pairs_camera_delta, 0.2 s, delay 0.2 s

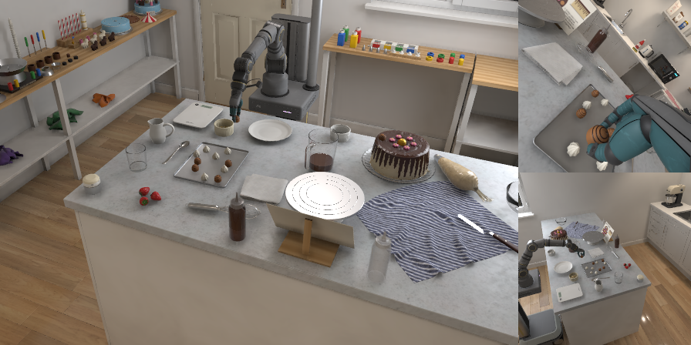R -95 -225 2084, -1 83 56, -37 52 -77, 13, tips 13 22 105, 13 57 105, 6 38 54. Base. Camera 1162, 1 -82 -57

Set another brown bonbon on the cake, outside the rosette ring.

position x=+103 y=-52 z=-6 rotation rx=+0.5 ry=-13.2 rz=-9.2 grip=-13 thumb thumb_x=+0 thumb_y=+7 thumb_z=-2 index index_x=+1 index_y=-7 index_z=-1 middle middle_x=+0 middle_y=-1 middle_z=+1 | base forward=+0 left=+0 turn_left=+0.0
